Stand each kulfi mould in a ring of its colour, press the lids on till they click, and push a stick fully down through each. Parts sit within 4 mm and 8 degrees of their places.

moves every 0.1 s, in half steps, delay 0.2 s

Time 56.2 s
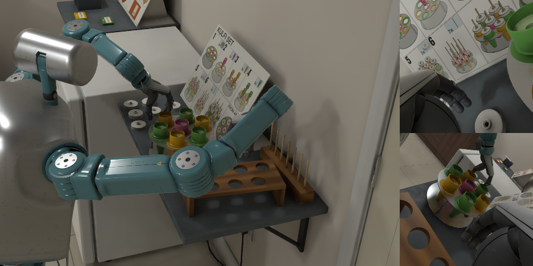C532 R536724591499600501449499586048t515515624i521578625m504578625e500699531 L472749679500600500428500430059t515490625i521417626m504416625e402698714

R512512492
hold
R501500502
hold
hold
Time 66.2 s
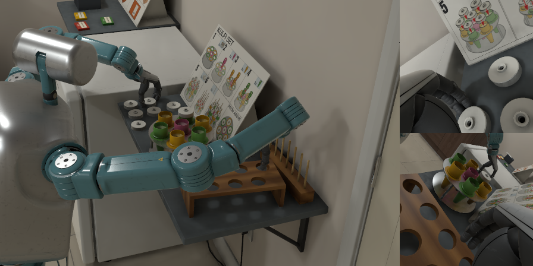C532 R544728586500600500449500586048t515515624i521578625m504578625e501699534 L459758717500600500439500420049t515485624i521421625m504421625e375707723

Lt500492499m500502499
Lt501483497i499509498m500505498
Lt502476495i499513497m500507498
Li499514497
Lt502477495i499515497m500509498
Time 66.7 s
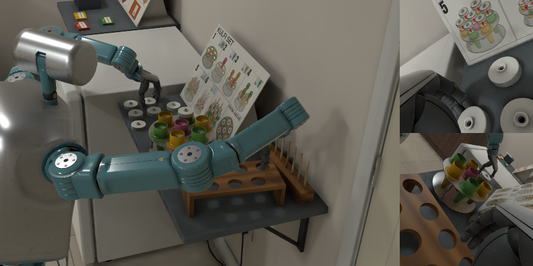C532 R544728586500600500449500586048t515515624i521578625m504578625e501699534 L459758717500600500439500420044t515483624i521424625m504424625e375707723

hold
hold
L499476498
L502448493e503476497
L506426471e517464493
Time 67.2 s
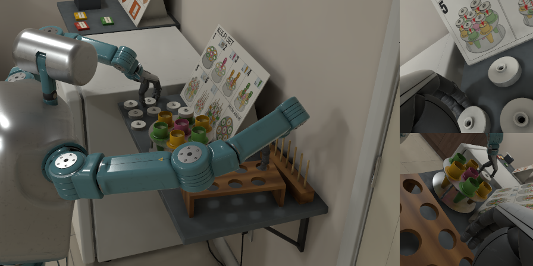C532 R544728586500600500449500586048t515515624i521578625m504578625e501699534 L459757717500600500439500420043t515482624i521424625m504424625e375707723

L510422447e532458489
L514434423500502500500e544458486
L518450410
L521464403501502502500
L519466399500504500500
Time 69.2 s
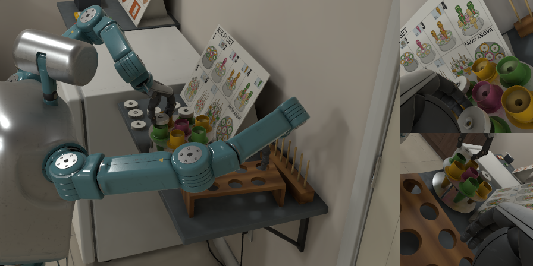C532 R544728586500600500449500586048t515515624i521578625m504578625e501700534 L475726633499600500434500425043t515482624i521424625m504424625e423671678

hold
hold
hold
L499504498504500499500
L499510498508500500500
L499516498508500500500
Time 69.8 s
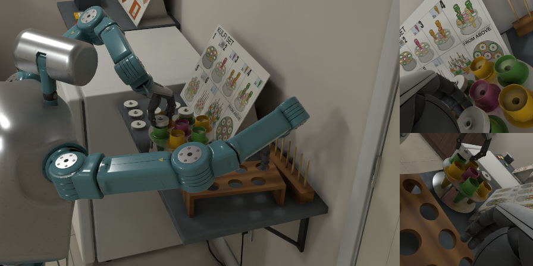C532 R544728586500600500449500586048t515515624i521578625m504578625e501700534 L475726633500600500434500425043t514482624i521424625m504424625e424672678

L500520500
L500524500
L500524500
L500522500
L500524500
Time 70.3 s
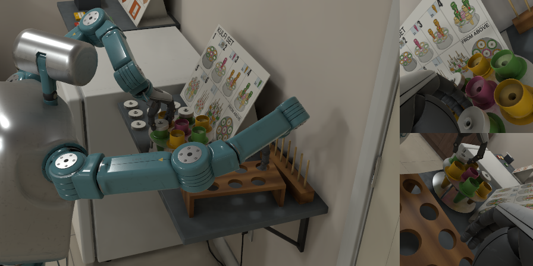C532 R544728586500600500449500586048t515515624i521578625m504578625e501700534 L475730633500600504434503425043t514482624i521424625m504424625e426673676

L500524500
Lt503478496
hold
hold
L500500500
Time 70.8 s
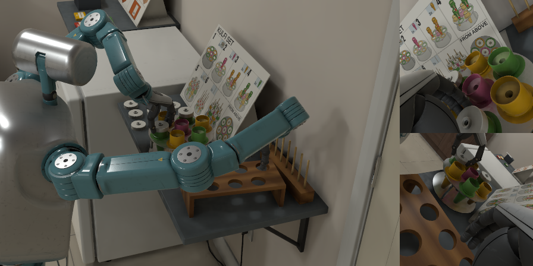C532 R544728586500600500449500586048t515515624i521578625m504578625e501700534 L476732633501600504434504425043t513483624i521425625m504424625e426674676

L500486500
L500486500
L498488501
hold
hold
hold
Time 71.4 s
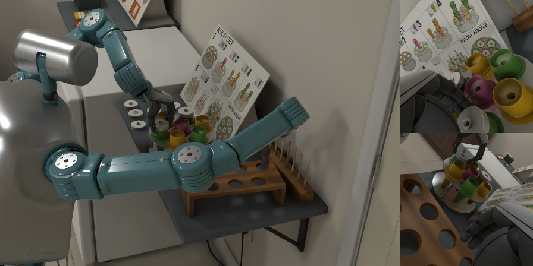C532 R544728586500600500449500586048t515515624i521578625m504578625e501700534 L475730633500600504434503425044t514483624i521425625m504424625e426673676

L500506500t501488498i500507499m500504499
L500514500t499500500i500501500m500501500
Lt500501500i500499500m500499500
Lt500501500i500498500m500498500
Lt500501500i500498500m500497500
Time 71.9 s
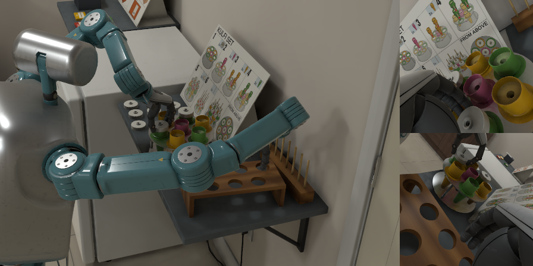C532 R544728586500600500449500586048t515515624i521578625m504578625e501700534 L475732633500600504434503425046t514485624i521424625m504424626e426674677

Lt500502500i500497500m500497500
Lt500504500i500496500m500497500
Lt500503500i500498500
Lt501501500i500499500m500498500
L500486500
L500458500t501499500i500499500
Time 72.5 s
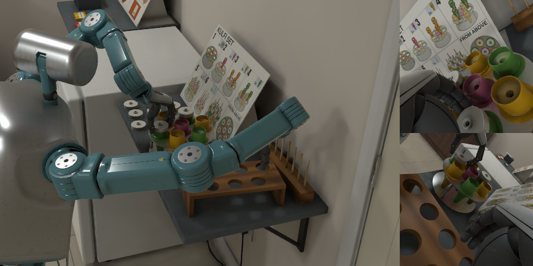C532 R544728586500600500449500586048t515515624i521578625m504578625e501700534 L475732633500600504434503425054t514489624i521420625m504419626e426674677

L497448519500496500500t501502500i500497500m500498500e477476508
L493460556500488500500e467482532
L489488586498480501500e464498556
L485516602498476501500e466514565
L484536606498474501500e465522568
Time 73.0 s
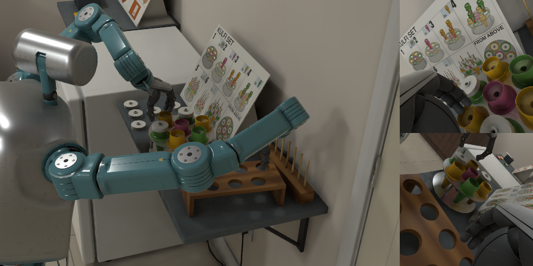C532 R544728586500600500449500586048t515515624i521578625m504578625e501699534 L474723640500600504438503421058t515490624i521417625m504417626e422670679

L484544606499474498500
L484546606500476500500
L485546604500476500500
L485548604498476501500
L485550604498476499500e460532549
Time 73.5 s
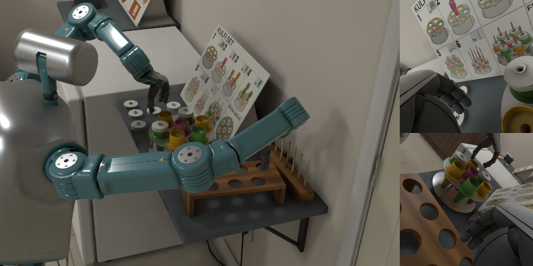C532 R544728586500600500449500586048t515515624i521578625m504578625e501700534 L470733668499600502458502409059t515490624i521417625m504417626e412676697

L485552602499476498500
L484552598499476498500
L486552585500478500500
L491546565500484500500
L494532539
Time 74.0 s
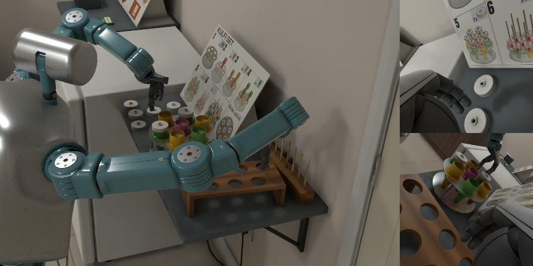C532 R544728586500600500449500586048t515515624i521578625m504578625e501699534 L466746694500600500478500402059t515490624i521417625m504417626e402686710

L498516515500496500500
hold
L499500498502500499500
hold
hold
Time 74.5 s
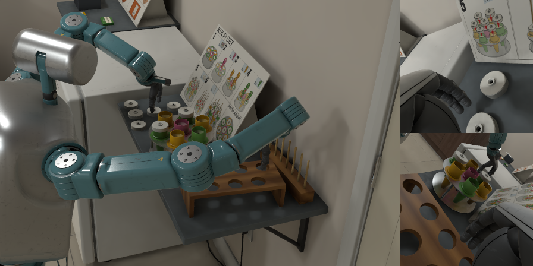C532 R544728586500600500449500586048t515515624i521578625m504578625e501699534 L465752701500600500484500401059t515490624i521417625m504417626e399691713

L500510500
L500520500
L500524500
L500522500t500496500i500503500m500503500e506504498
L500516500t500494500i500506500m500505500
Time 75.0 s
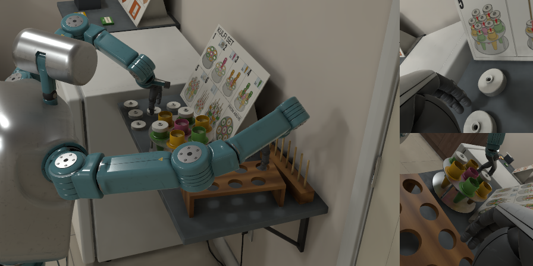C532 R544728586500600500449500586048t515515624i521578625m504578625e501699534 L465754701500600500484500401059t515490624i521417625m504417626e400692713

L500510500m500505500
L500506500t500495500i500505500m500506500
Lt500496500i500505500m500506500
Lt500501500i499500500m500506500
Lt500497500i500502500m500501500
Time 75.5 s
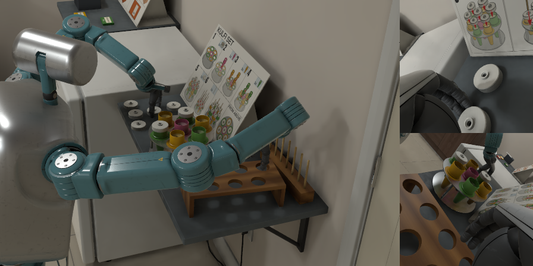C532 R544728586500600500449500586048t515515624i521578625m504578625e501699534 L465757701500600501484501401047t515485624i521423625m504423626e400692713

Lt500487498i500507499m501503498
Lt501478496i500512498m501505498
Lt501477496i499514498m501507498
Lt502477495i499515497m500509498
hold
hold
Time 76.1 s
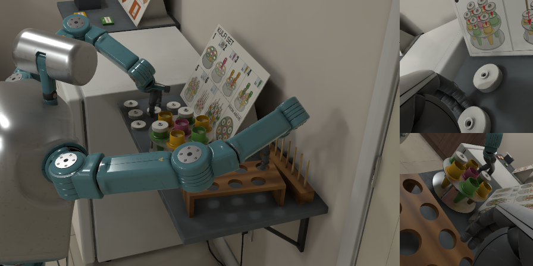C532 R544728586500600500449500586048t515515624i521578625m504578625e501699534 L465758701500600500484500401044t515483624i522424625m504424625e400693713

L501474498
L504446491500498500500
L508426469500492500500
L514420446500484500500e533452462
L519424428500480500500e545430438
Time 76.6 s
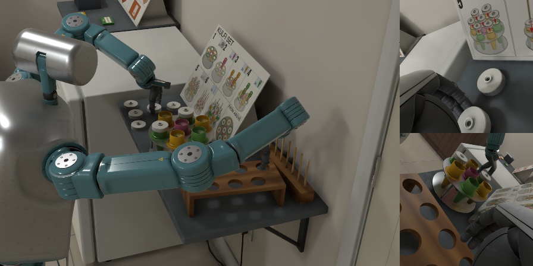C532 R544728586500600500449500586048t515515624i521578625m504578625e501699534 L466752700500600500484500401043t516483624i521425625m504425625e400690713

L522432417500478500500e548418418
L523440411500474500500e552434413
L524446408500474500500e550442405
L523452404498474501500e546456406
L525456404500474500500e549474407
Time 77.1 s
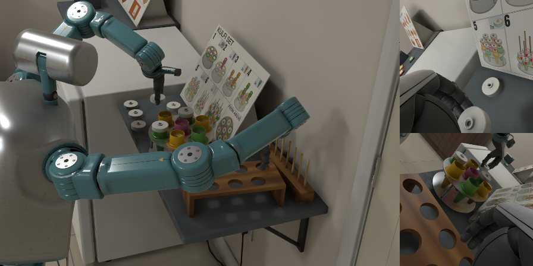C532 R544728586500600500449500586048t515515624i521578625m504578625e501699534 L470734682501600501503500400043t516483624i521425625m504425625e411674696

L526464401500474500500e551492409
L525474406500474500500e553510416
L517498427498480501500e548528447
L510520456498488501500e534530474
L505520482500494500500
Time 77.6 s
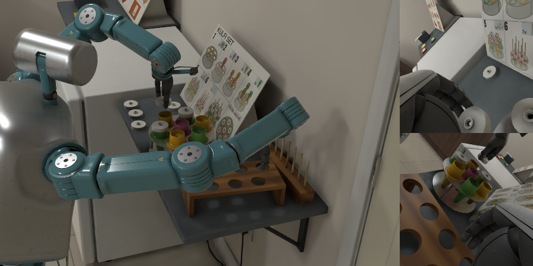C532 R544728586500600500449500586048t515515624i521578625m504578625e501699534 L477723656500600501526501404043t516483624i521425625m504425625e424669672

L502508493
hold
hold
hold
L499502502
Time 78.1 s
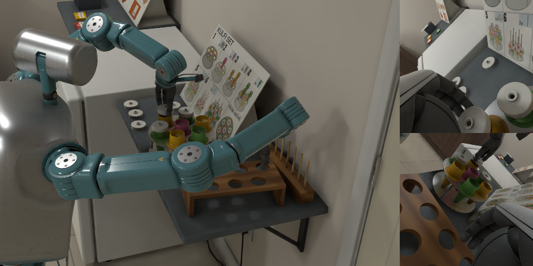C532 R544728586500600500449500586048t515515624i521578625m504578625e501699534 L478726650500600500532500405043t516483624i521425625m504425625e429673668

L497506503
L499508502
L501510502
L500514500
L500518500e505516511
L500520500e510524514
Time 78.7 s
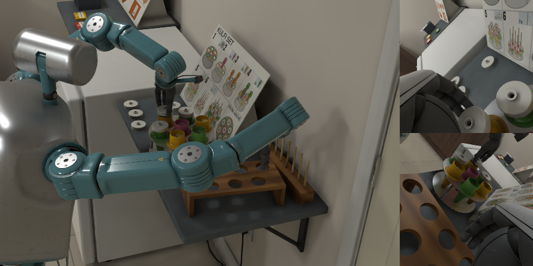C532 R544728586500600500449500586048t515515624i521578625m504578625e501699534 L478727651500600500532500405043t516483624i521425625m504425625e429673669

L500524500
L500524500
L500524500
L500524500
hold
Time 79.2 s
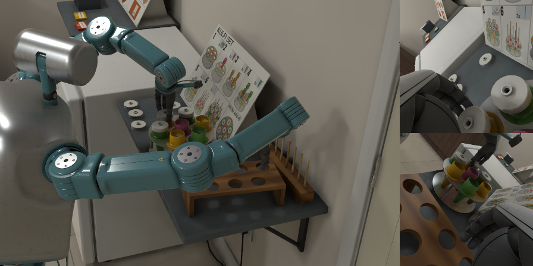C532 R544728586500600500449500586048t515515624i521578625m504578625e501699534 L478731651501600501532500405043t516483624i521425625m504425625e430677671

hold
hold
L500500500
L500486500
L500486500
hold
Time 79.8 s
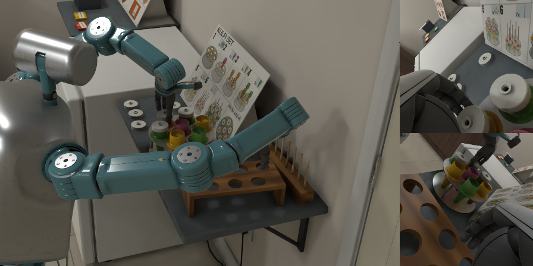C532 R544728586500600500449500586048t515515624i521578625m504578625e501700534 L478732651500600501532500405043t516484624i522425625m504426625e431677671

hold
L500498500
hold
hold
hold
L500506500t501482497i499511498m501506498
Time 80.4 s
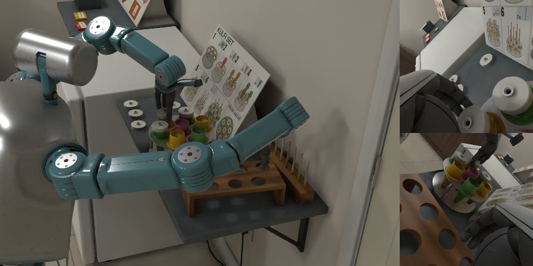C532 R544728586500600500449500586048t515515624i521578625m504578625e501699534 L478730651500600500532500405043t516484624i522425625m504425625e430676671

L500512500t500494500i500504500m500502500
L500510500t500501500i500499500m500499500
Lt500501500i500499500m500499500
Lt500501500i500498500m500498500
Lt500502500i500498500m500497500
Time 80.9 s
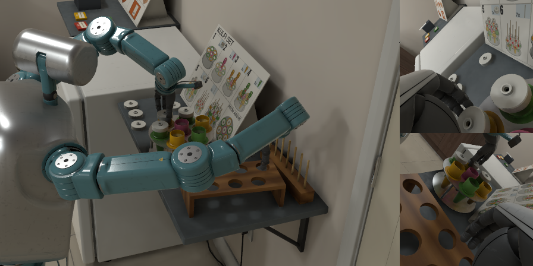C532 R544728586500600500449500586048t515515624i521578625m504578625e501699534 L478732651500600500532500405047t515486624i522424625m503424625e431677671

Lt500503500i500496500m500496500
Li500497500
Lt500501500m500497500
L500488500i499499500e496488493
L500462500t500499500e486470485
L493446506500506500500m501500500e474456489
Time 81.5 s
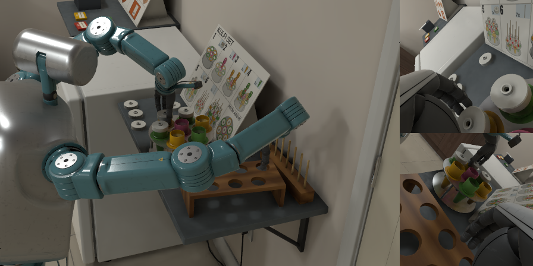C532 R544728586500600500449500586048t515515624i521578625m504578625e501699534 L478732651500600500532500405054t515489624i522420625m503420625e431677671

L483450519500516500500i500499500e458450507
L472472533500526500500t500502500i500497500m500497500e451456532
L463498539500534500500e451472553
L460518542500536500500m500498500
L460528544500536500500
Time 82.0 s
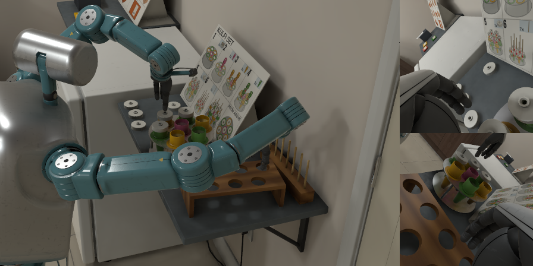C532 R544728586500600500449500586048t515515624i521578625m504578625e501699534 L475722654500600500522500402055t515488624i521418625m504418625e423667672

L462532544500538500500
L460534542501538502500
L460540542501536502500
L460548544498536501500
L462562542498534501500
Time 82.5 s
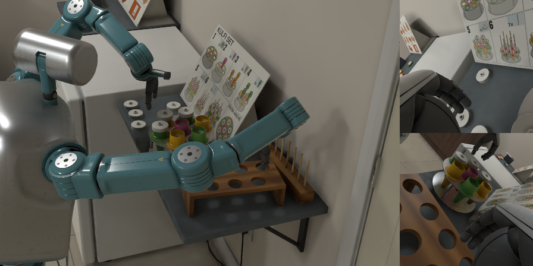C532 R544728586500600500449500586048t515515624i521578625m504578625e501699534 L464729666500600501488501401059t515490624i521417625m504416625e410667690

L465576539500532500500e459536555
L473580528500524500500
L483568515500514500500
L493548506500506500500
L499522502
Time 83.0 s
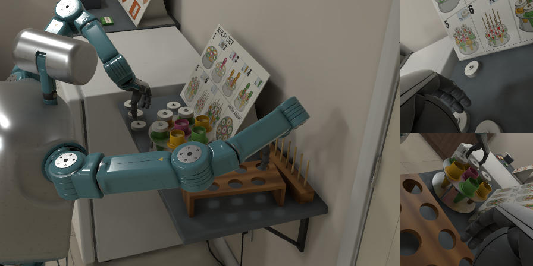C532 R544728586500600500449500586048t515515624i521578625m504578625e501699534 L455746676500600500460500408059t515490624i521417625m504416625e399675705

hold
hold
hold
L502510499
L500520500
L500524500
